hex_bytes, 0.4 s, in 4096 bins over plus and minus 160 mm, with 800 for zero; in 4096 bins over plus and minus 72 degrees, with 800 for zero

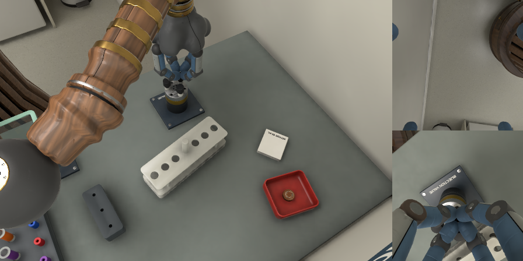R -26 566 495, 0 100 0, 66 0 -75, 7, tips 0 -14 177, 12 -2 176, 1 13 176, -13 2 176. L -165 580 964, 1 100 -1, -6 -1 -100, 195, tips 0 110 179, 110 0 179, 0 -110 179, -110 0 179. Base. Camera 688, 2 86 50, 100 -2 0

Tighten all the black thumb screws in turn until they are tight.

7FD8007FC7FF804C84FFF8008227EF7C38017E57FE7CF7EB8398007E6800800800800800800000800800800800800800800800800800800800800800800
